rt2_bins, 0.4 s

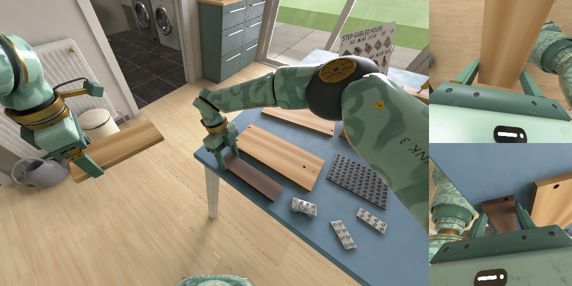R 502 -53 19, -27 -32 -91, 76 -65 1, 59. L 399 280 181, 1 0 -100, -79 -62 -1, 85. Base. Head 0 50. Camera 189 0 482, 64 0 -77, 0 -100 0

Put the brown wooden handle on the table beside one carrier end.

0 128 127 128 127 128 128 81 128 128 128 128 128 128 82 128 128 128 128 128
